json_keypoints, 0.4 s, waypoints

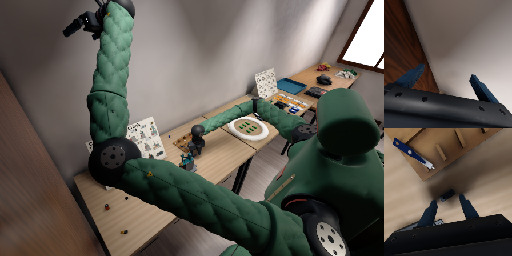R 644 -283 26, 0 0 -100, -57 -82 0, 53. L 1008 76 788, 87 18 -47, 7 -97 -24, 110. Base. Camera 297 570 950, 33 -73 -60, -89 -46 6
{"right": {"points": [643.8, -282.8, 146.2, 665.1, -252.6, 26.3, 623.5, -313.0, 26.1]}, "left": {"points": [903.6, 54.5, 844.3, 1012.2, 12.7, 773.1, 1003.1, 138.7, 803.9]}, "base": [0.0, 0.0, 0.000]}

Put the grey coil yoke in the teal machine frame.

{"right": {"points": [644.4, -282.8, 132.8, 665.8, -252.5, 12.9, 624.2, -312.9, 12.7]}, "left": {"points": [903.9, 54.3, 844.8, 1012.5, 12.6, 773.6, 1003.4, 138.5, 804.4]}, "base": [0.0, 0.1, 0.001]}
